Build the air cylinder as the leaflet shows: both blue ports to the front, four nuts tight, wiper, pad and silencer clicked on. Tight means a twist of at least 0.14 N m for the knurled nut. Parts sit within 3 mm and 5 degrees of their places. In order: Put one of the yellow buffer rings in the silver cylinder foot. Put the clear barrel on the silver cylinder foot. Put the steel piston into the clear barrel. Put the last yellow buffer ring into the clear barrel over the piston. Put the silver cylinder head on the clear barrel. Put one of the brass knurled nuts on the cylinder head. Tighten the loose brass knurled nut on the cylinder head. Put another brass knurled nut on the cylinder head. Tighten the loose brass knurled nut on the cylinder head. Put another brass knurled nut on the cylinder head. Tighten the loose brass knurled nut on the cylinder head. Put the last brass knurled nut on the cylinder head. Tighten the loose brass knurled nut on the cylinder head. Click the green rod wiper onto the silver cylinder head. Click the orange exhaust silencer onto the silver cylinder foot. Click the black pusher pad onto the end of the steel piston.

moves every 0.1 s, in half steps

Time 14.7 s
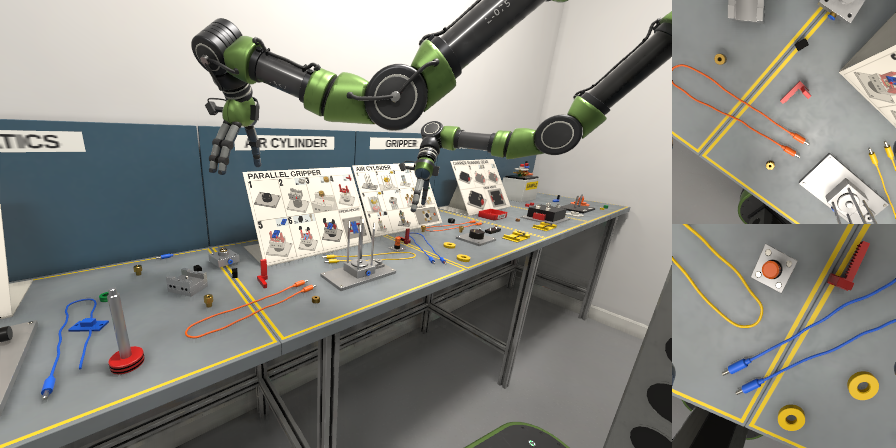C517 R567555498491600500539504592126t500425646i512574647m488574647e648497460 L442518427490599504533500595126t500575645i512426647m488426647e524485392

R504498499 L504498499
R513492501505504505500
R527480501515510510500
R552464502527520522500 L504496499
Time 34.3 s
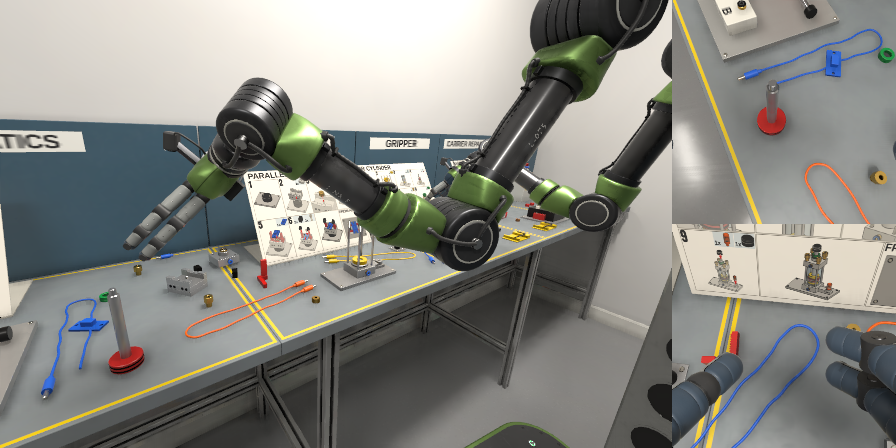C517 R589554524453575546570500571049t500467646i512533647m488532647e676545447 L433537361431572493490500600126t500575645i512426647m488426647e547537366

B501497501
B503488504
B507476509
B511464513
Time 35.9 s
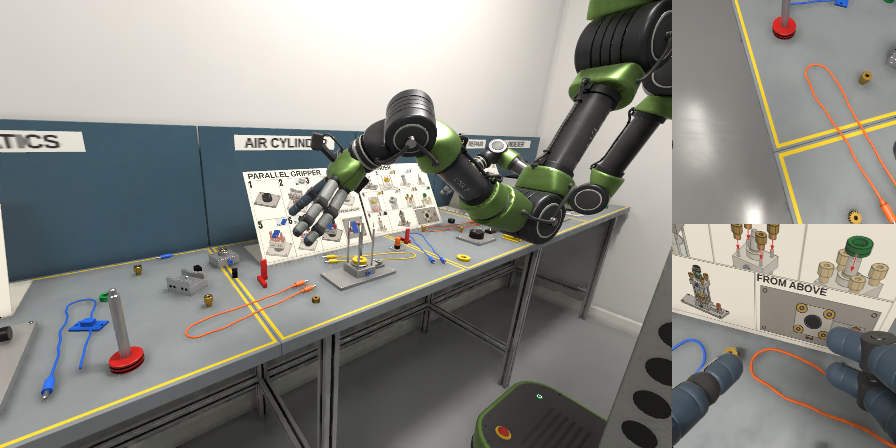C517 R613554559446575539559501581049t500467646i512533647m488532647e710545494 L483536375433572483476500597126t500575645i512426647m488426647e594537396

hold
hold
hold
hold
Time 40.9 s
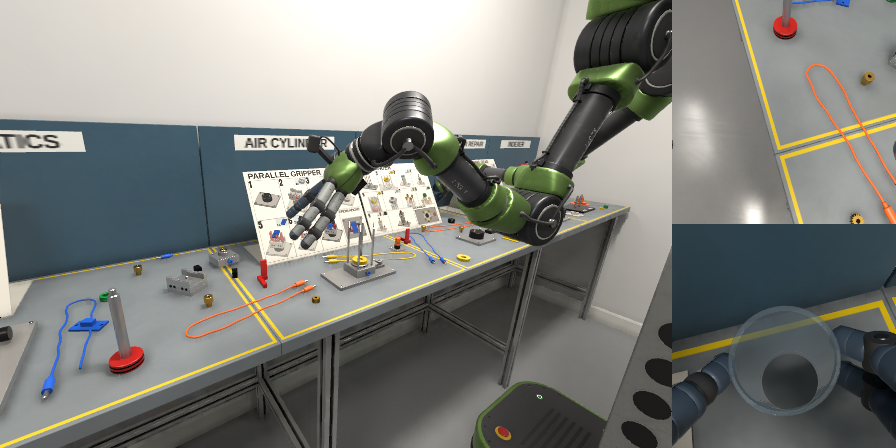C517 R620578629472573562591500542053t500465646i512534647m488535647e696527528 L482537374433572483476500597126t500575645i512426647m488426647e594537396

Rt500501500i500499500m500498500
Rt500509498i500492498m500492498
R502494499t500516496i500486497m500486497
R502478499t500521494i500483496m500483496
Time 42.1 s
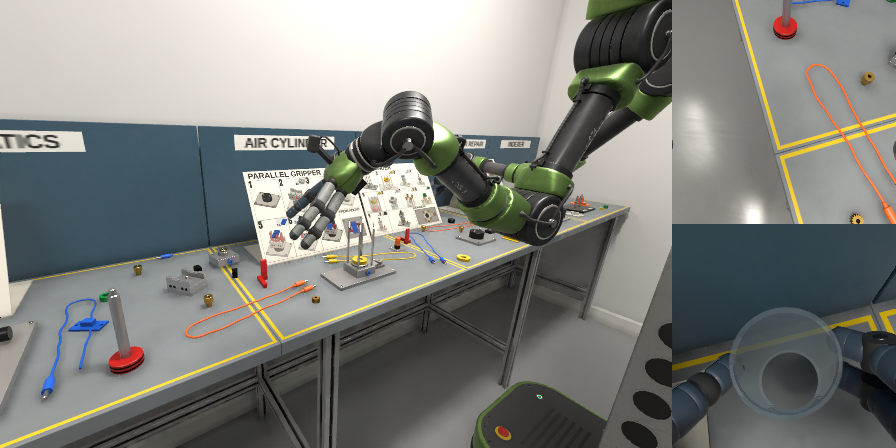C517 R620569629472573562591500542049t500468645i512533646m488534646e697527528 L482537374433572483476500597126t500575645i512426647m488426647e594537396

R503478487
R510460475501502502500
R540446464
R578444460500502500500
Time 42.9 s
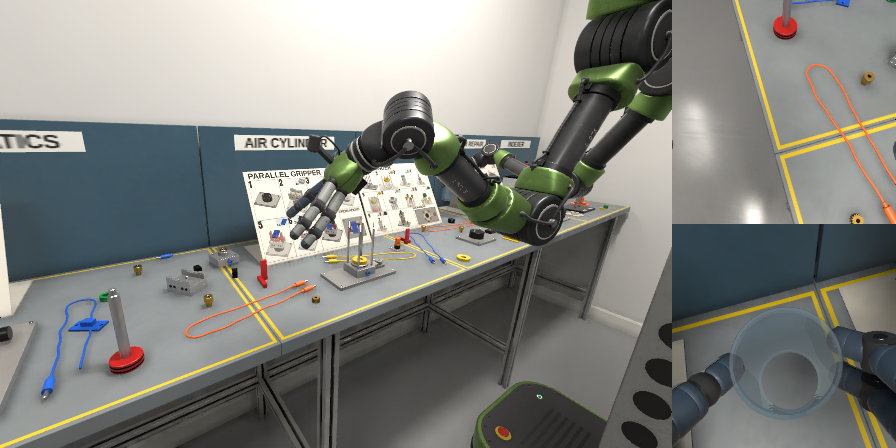C517 R640557617473573563592500540048t500468645i512533646m488534646e708538516 L482537374433572483476500597126t500575645i512426647m488426647e594537396

R544468390
R495472377
R453478374
R429482377
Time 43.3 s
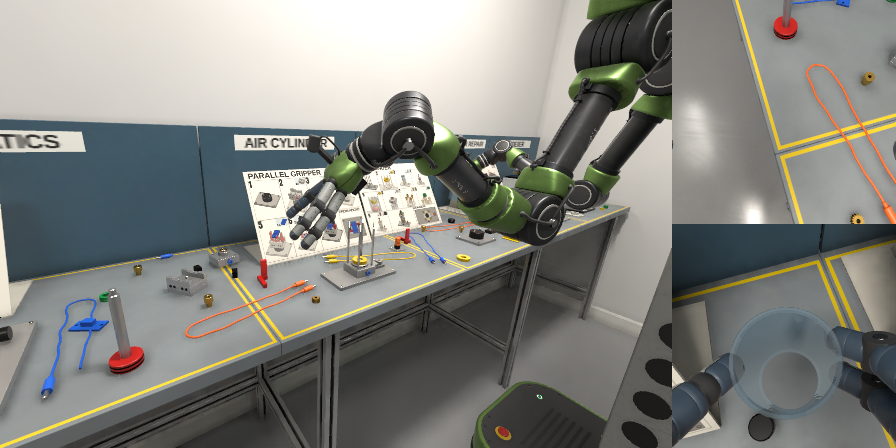C517 R639553599473573563592500540048t500468645i512533646m488534646e712544503 L482537374433572483476500597126t500575645i512426647m488426647e594537396

R417486380498498501500
R413486381
R413486381
R413488381
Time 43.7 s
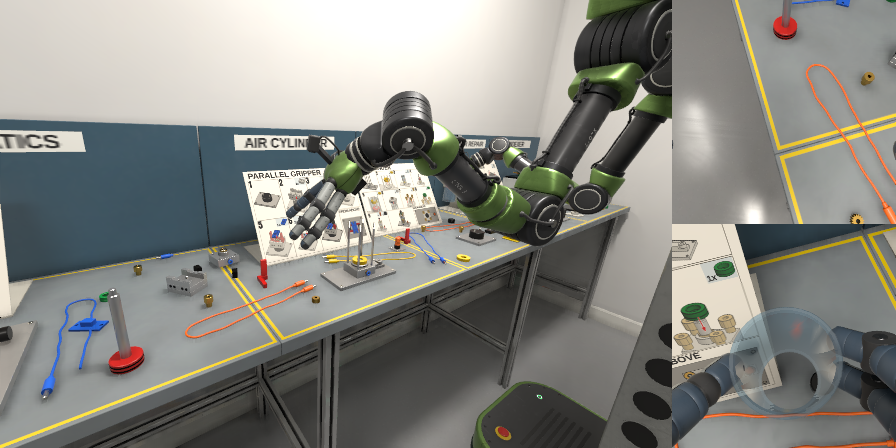C517 R625551580473573562592500540048t500468645i512533646m488534646e711545495 L482537374433572483476500597126t500575645i512426647m488426647e594537396

R418488384
R425488388501498502500
R442490402
R462494421
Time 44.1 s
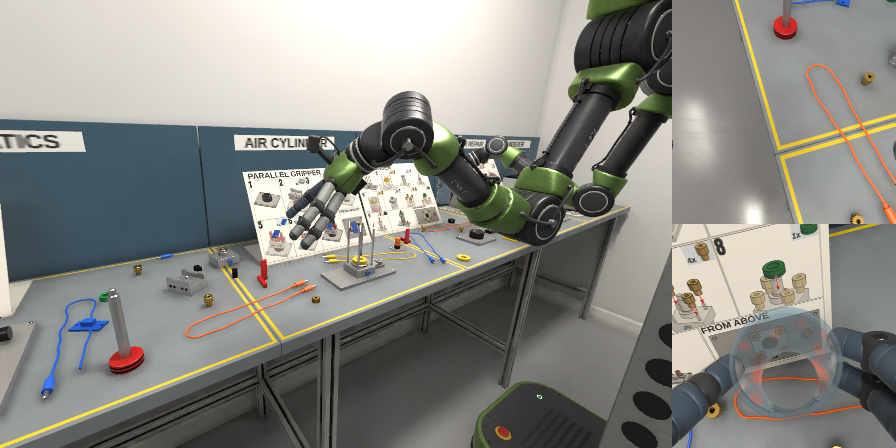C517 R613549563472573562591500540048t500468645i512533646m488534646e709546490 L482537374433572483476500597126t500575645i512426647m488426647e594537396

R480496450500498500500
R493496473
hold
hold
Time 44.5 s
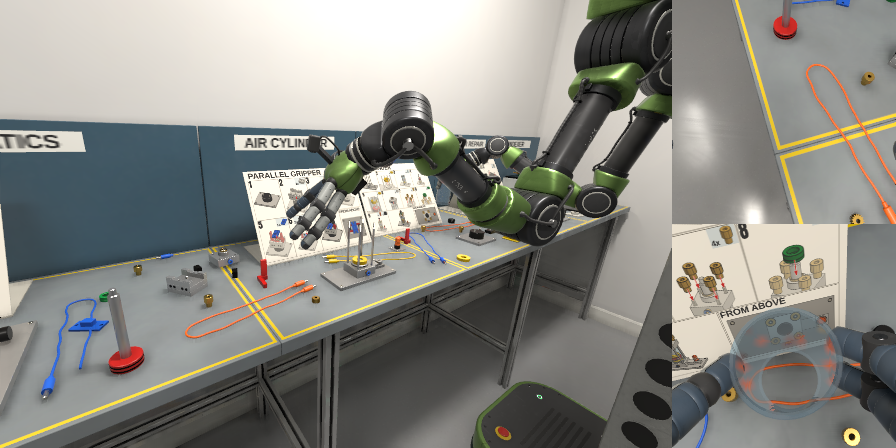C517 R611549558472573562591500541048t500468645i512533646m488534646e708546489 L482537374433572483476500597126t500575645i512426647m488426647e594537396

hold
hold
B498504500
B495512500
B492520500
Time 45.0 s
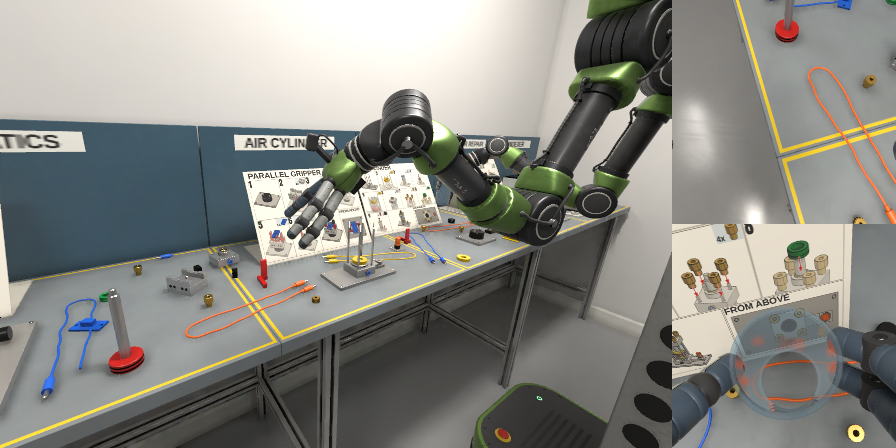C517 R610549556472573562591500541048t500468645i512533646m488534646e707546487 L481536372433572483476500597126t500575645i512426647m488426647e593537394

B488528499
B485536499
B482543499
B480548499
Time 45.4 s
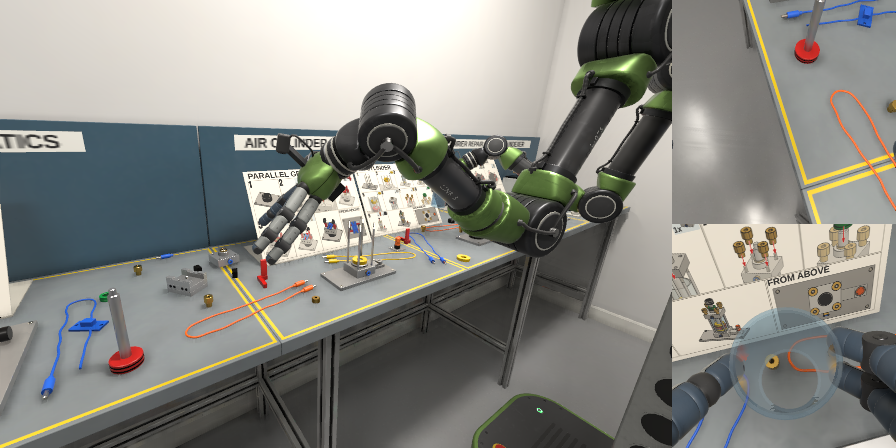C517 R600549541472573562591500541048t500468645i512533646m488534646e699546473 L470536357433572483476500597126t500575645i512426647m488426647e584537381

B478553499
B476557499
B475559499
B474560499
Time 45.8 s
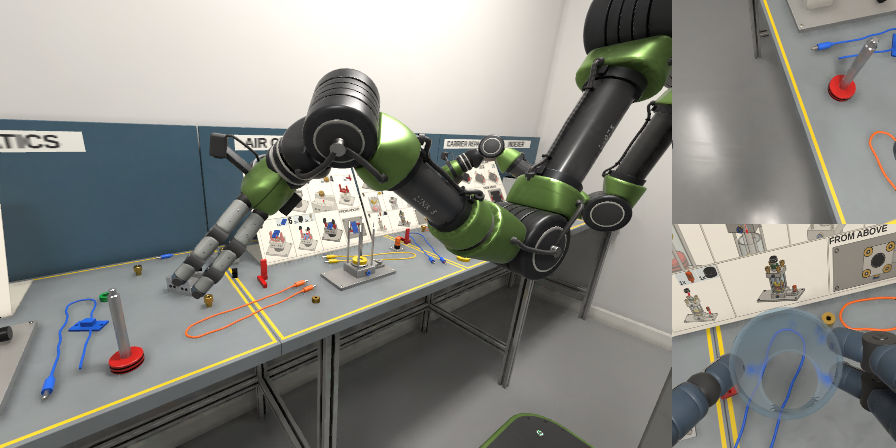C517 R586549519472573562591500541048t500468645i512533646m488534646e685546452 L455537335433572484476500597126t500575645i512426647m488426647e570537359

B474560499
B475560499
B476557499
B478554499
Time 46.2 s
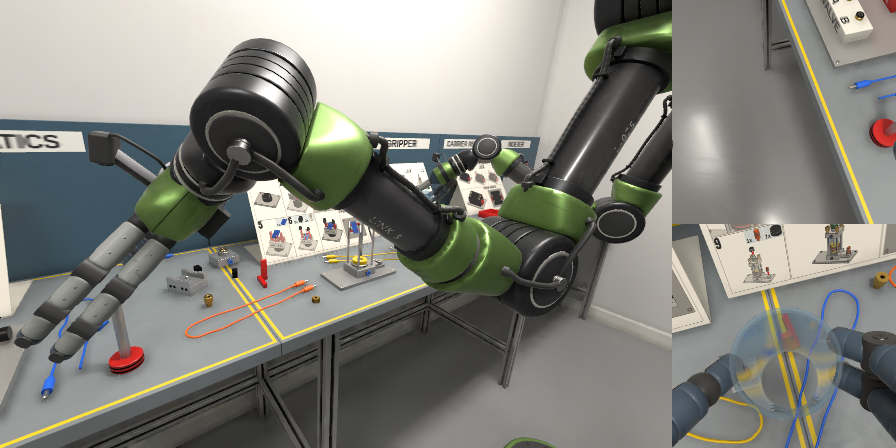C517 R571549496473573562591500540048t500468645i512533646m488534646e670546428 L440537313433572484477500597126t500575645i512426647m488426647e554537337

B479549499
B482544499
B484537500
B487530500
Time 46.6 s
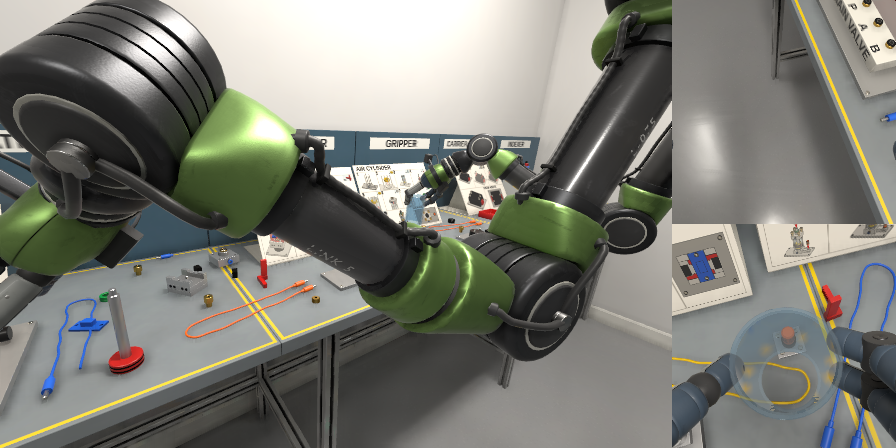C517 R561549480473573562592500540048t500468645i512533646m488534646e658546411 L429537297433572484477500597126t500575645i512426647m488426647e543537320

B491522500
B495514500
hold
hold
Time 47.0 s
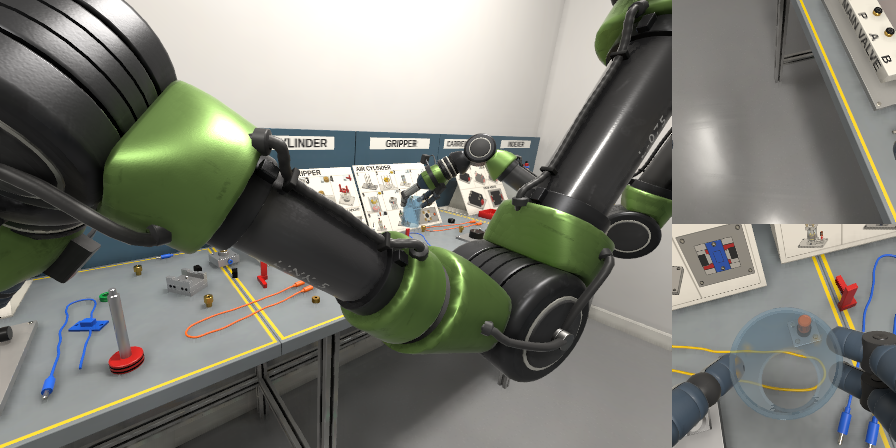C517 R558549475473573562592500540048t500468645i512533646m488534646e654546405 L426537293433572484477500597126t500575645i512426647m488426647e539537314

hold
hold
hold
hold
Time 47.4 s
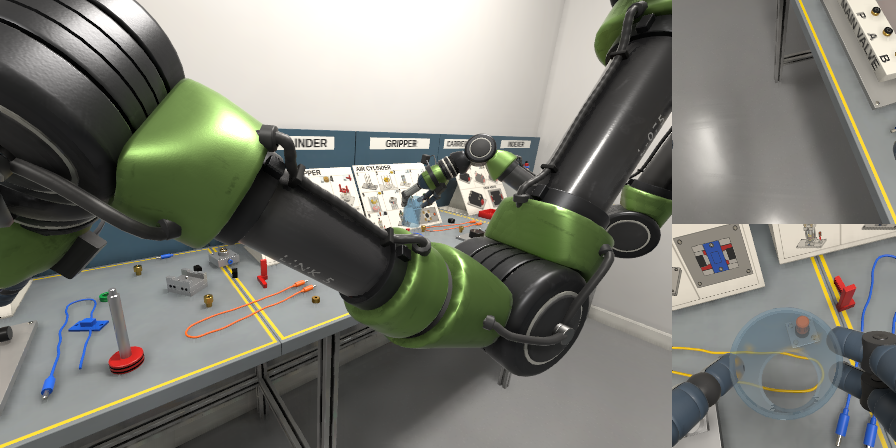C517 R558549476473573562592500540048t500468645i512533646m488534646e654546405 L427537293433572484477500597126t500575645i512426647m488426647e539537314

hold
hold
hold
hold
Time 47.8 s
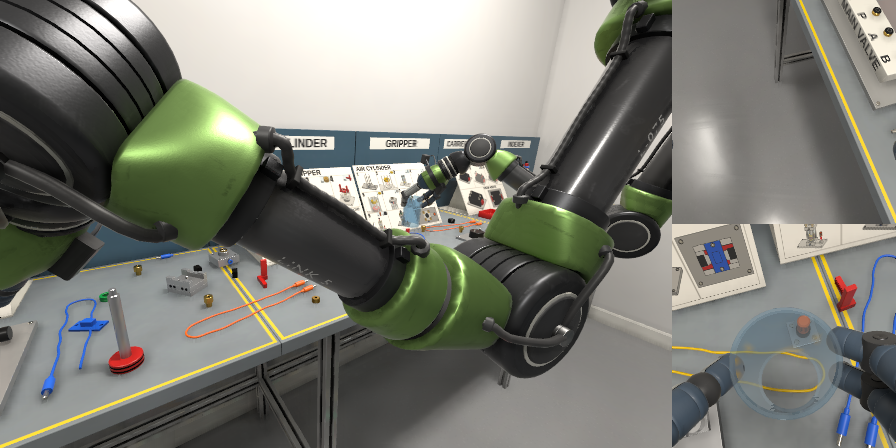C517 R558549476473573562592500540048t500468645i512533646m488534646e654546405 L427537293433572484477500597126t500575645i512426647m488426647e539537314

hold
hold
R485492483500498500500 L496500522505494495500t500496500i500504500m500504500
R466484466500494500500 L488504547509488487500t500488500i500512500m500512500
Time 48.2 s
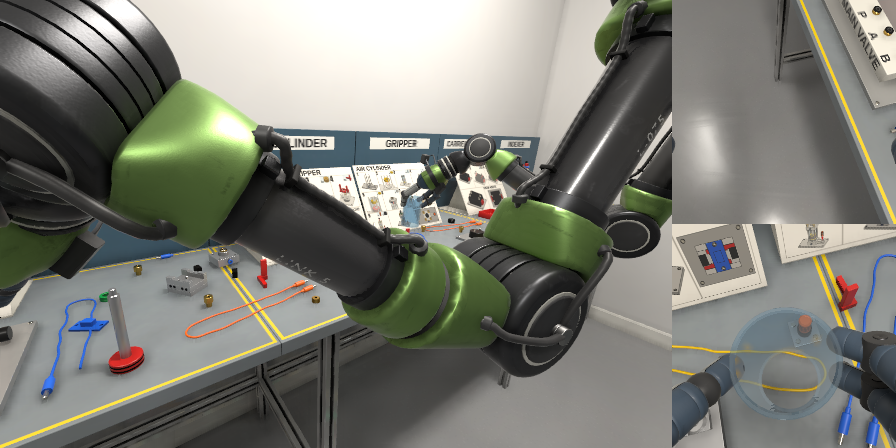C517 R557548475472573562591500541048t500468645i512533646m488534646e654546405 L426537294434573484475499597126t500573646i512429647m488429647e539537314

R441466446500490500500 L477508581514480477500t500488500i500512500m500512500
R425448431500488500500 L469514604519472470500t500489500i500511500m500511500
R416428422501488502500 L461516623523468463500t500489500i500511500m500511500
R413418418499488502500 L460518632524464460500t500489500i500511500m500511500
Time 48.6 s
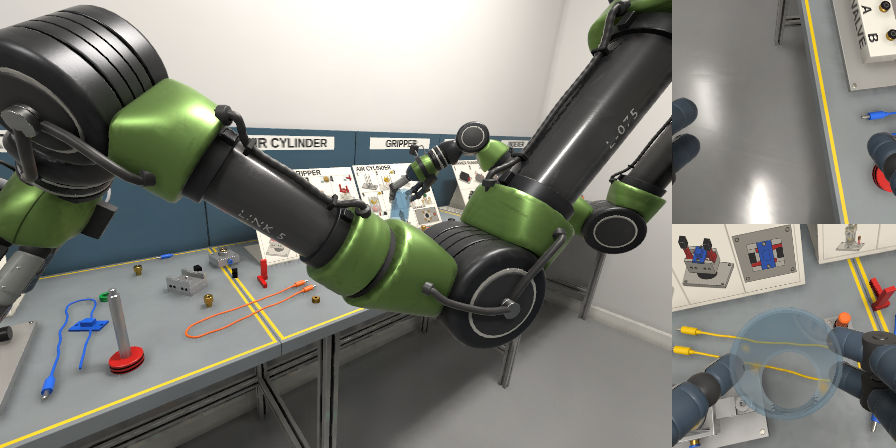C517 R544540464469573561589500546048t500468645i512533646m488534646e647544406 L421540311450585483461495592096t500557646i512444647m488444647e532534319

R406422416499486502500 L459516636526464460500t500489500i500511500m500511500
R399436418499482502500 L461516635526462460500t500489500i500511500m500511500
R393466422501472502500 L459516636526462460500t500489500i500511500m500511500
R393492430501462502500 L459516636526462460500t500489500i500511500m500511500
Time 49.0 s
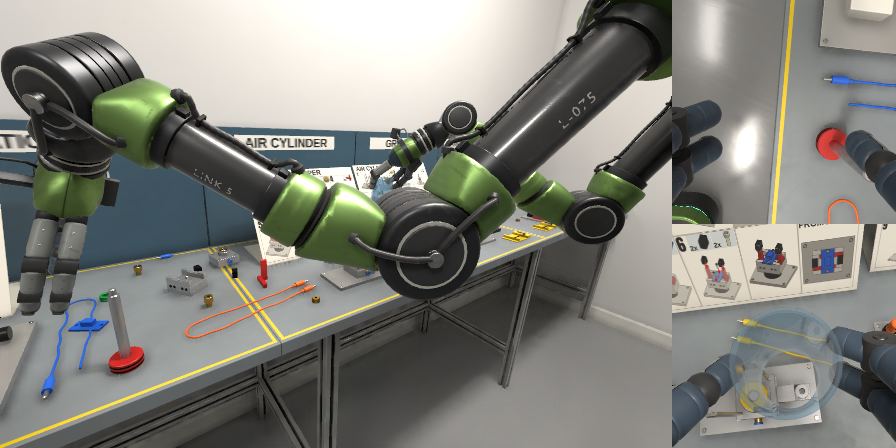C517 R528532452462573557583500556048t500468645i512533646m488534646e634539406 L415544332475596488441495581069t500544646i512457647m488457647e521526327

R408514446501462502500t500515497 L460516632525464462500t500489500i500512500m500512500
R429520461499468502500 L464516624523466464500t500488500i500512500m500512500
R459516478 L471512604519472470500t500499500i500501500m500501500
R482508488 L481508580514480477500t500492498i500506499m500506499
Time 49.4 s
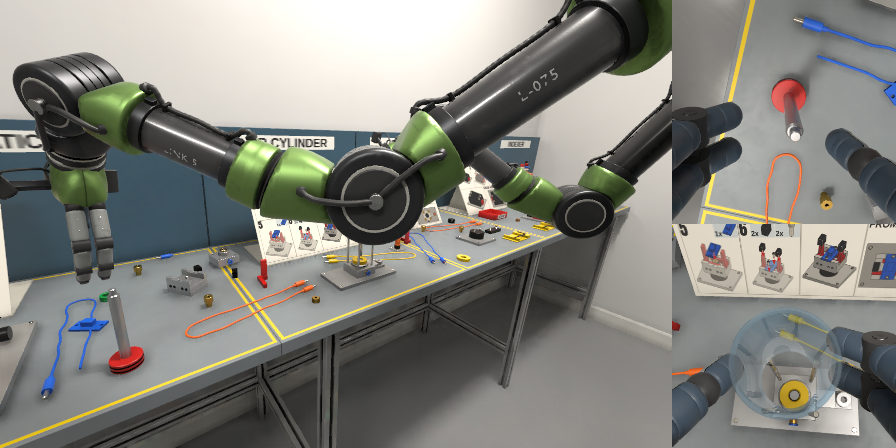C517 R516535446453573550573501568049t500468645i512533646m488534646e628536407 L409547352496600497427499568050t500534646i512467647m488467647e509515335

L491502548509488487500t500496500i500504500m500504500
R501500498500498500500 L497500526t500493499i500506499m500506499
Lt500485496i500513497m500513497
Lt500497500i500503500m500503500
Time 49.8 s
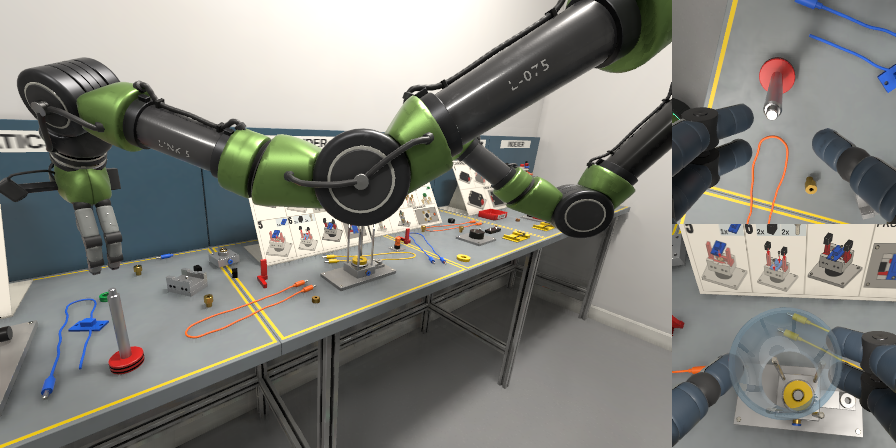C517 R515535445452573549572501569049t500468645i512533646m488534646e628536407 L408547356500600499425500566028t500522643i512477645m488477645e506510338

Lt500503501i500499501m500499501
R504498499
L504496499
R510496499498498501500
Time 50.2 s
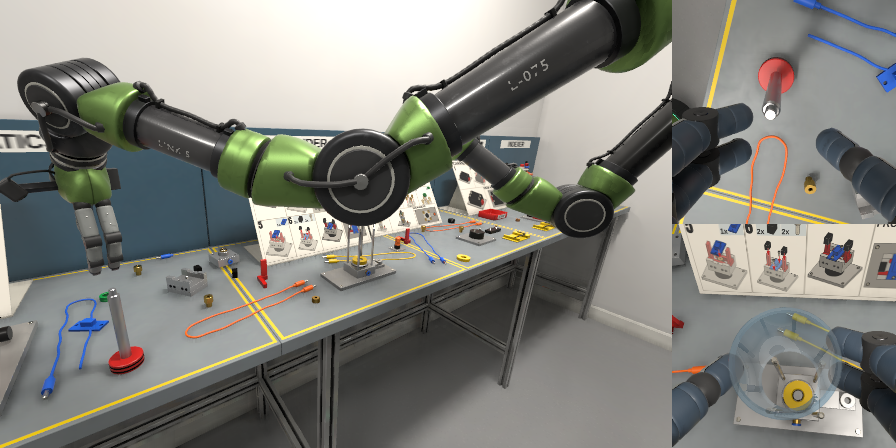C517 R515535445452573549572501569049t500468645i512533646m488534646e628536407 L408547356500600499425500566037t500528645i512474647m488474647e506510338

R515498502498496499500
R515498502
hold
hold
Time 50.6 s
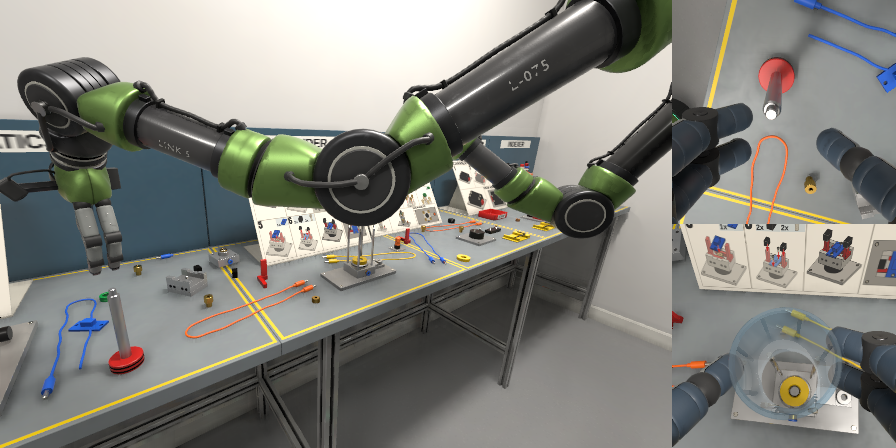C517 R517535445452574547571501570049t500468645i512533646m488534646e629536407 L408547356500600499425500566037t500528645i512473647m488473647e506510338

hold
hold
R504516499
R504536501499500498500
R504564501
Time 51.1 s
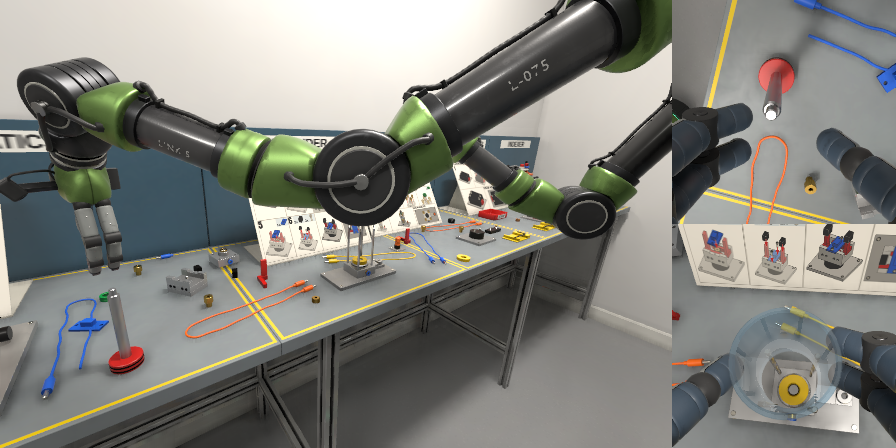C517 R517538445452574547571501570049t500468645i512533646m488534646e629537407 L408547356500600499425500566037t500528645i512473647m488473647e506510338

R504584501
R504602499
R504608499
R503606497
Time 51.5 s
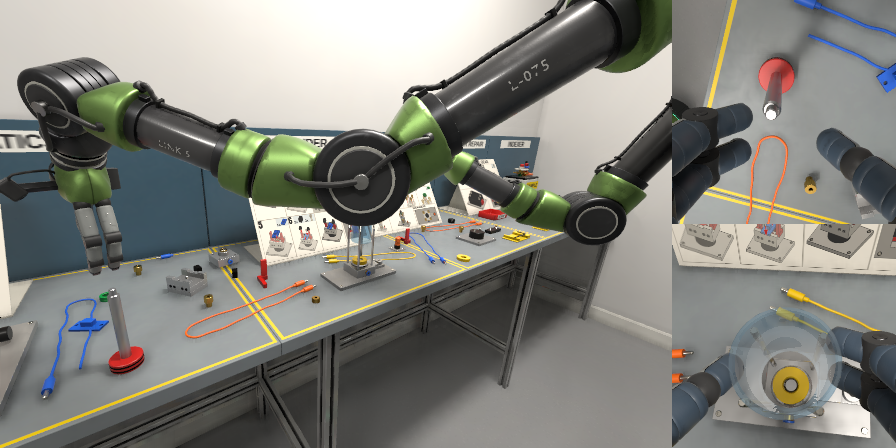C517 R517554446453575547571501570049t500468645i512533646m488534646e634539406 L408547356500600499425500566037t500528645i512473647m488473647e506510338

R504598499
R504578499
R504558499
R502540499
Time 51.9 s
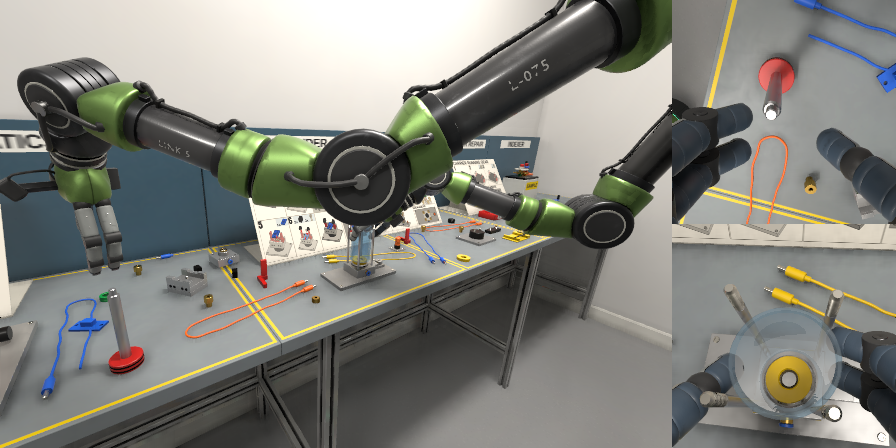C517 R517567445453575547571501570049t500468645i512533646m488534646e637541405 L408547356500600499425500566037t500528645i512473647m488473647e506510338

R504530499
R504518499
hold
hold
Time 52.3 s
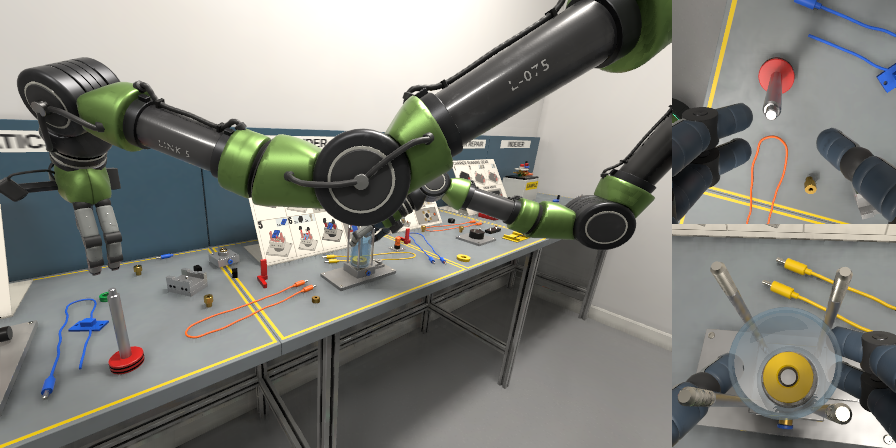C517 R517570445453574547571501570049t500467645i512533646m488533646e638541404 L408547356500600499425500566037t500528645i512473647m488473647e506510338

hold
Rt500508499i500493499m500493499
R502500499t500501500i500500501m500500501
R502498499t500499500i500502500m500502500
R502494499t500498500i500503500m500503500
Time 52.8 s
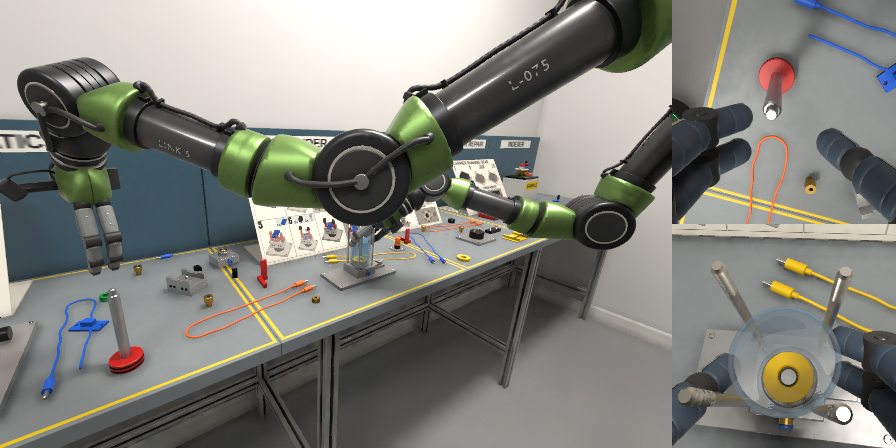C517 R517570445453574547571501570052t500466645i512534647m488535647e638541404 L408547356500600499425500566037t500528645i512473647m488473647e506510338

R504474499t500497500i500503500m500504500
R504448499t500494500i500505500m500505500
R504416499m500503500
R502398499
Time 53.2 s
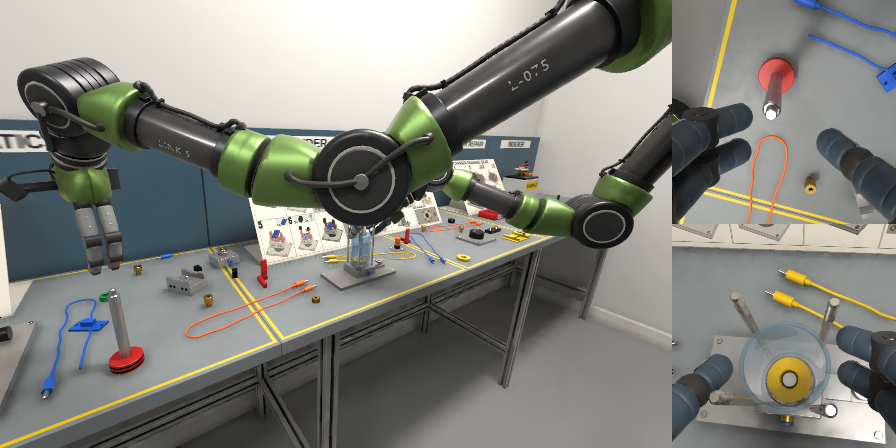C517 R517561445453574547571501570062t500460645i512539647m488539647e637541405 L408547356500600499425500566037t500528645i512473647m488473647e506510338

R502400499
R502416501
R504446501
R504470501
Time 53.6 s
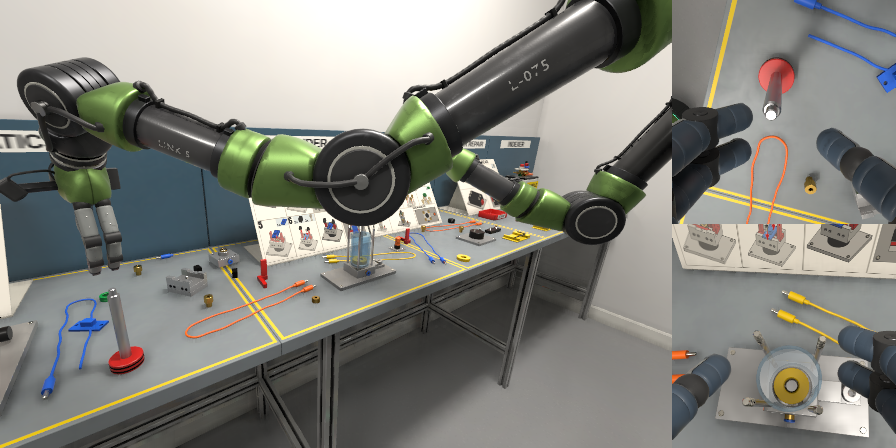C517 R517549445453574547571501570063t500460645i512539646m488539647e634539406 L408547356500600499425500566037t500528645i512473647m488473647e506510338

hold
hold
hold
hold
L508510498502498499500
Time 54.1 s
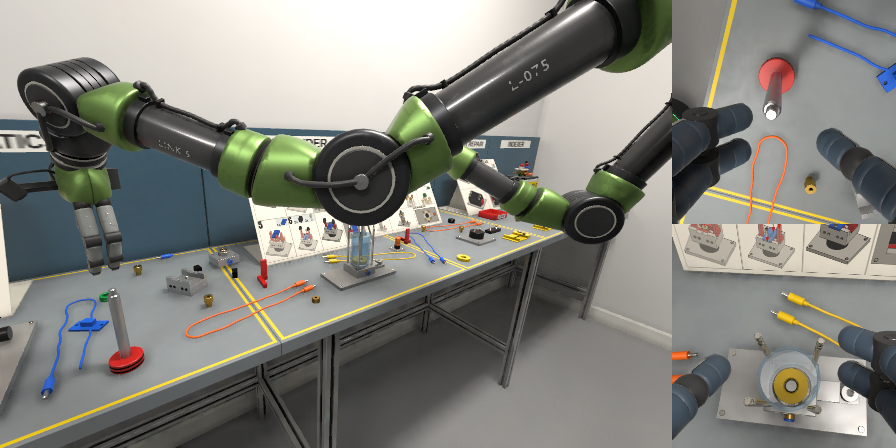C517 R517548445453574547571501570063t500460645i512539646m488539647e633539406 L408547356500600499425500566037t500528645i512473647m488473647e506510338

L512524497
L516532498
L516532498
L512522499
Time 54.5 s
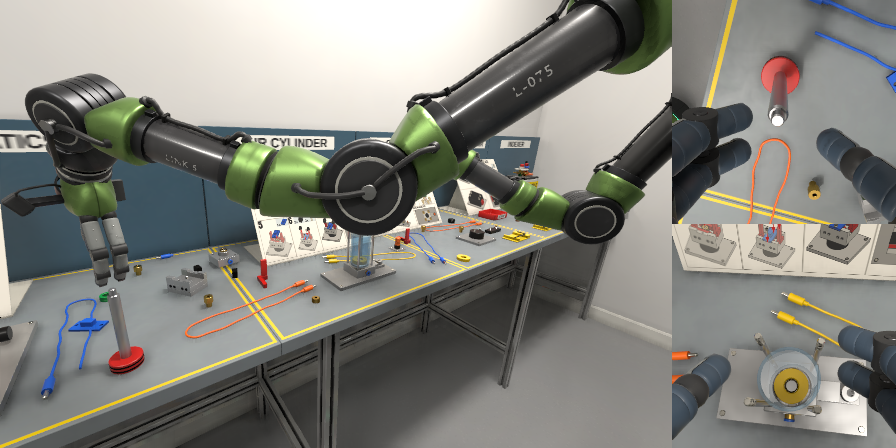C517 R517548445453574547571501570063t500460645i512539646m488539647e633539406 L410552356500600500424500565037t500528645i512473647m488473647e508513337

hold
hold
hold
hold
L504514499
